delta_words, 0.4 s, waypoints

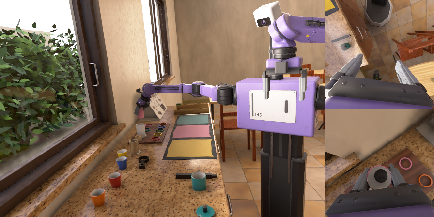R -214 380 1601, -47 82 33, 57 0 82, 52. L 382 168 731, 0 100 0, 78 0 -63, 94. Base. Camera 543, -2 23 97, 99 10 0

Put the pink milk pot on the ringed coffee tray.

R right 32 down 25 away 111 cw 8 close 6 L right 0 B500500500
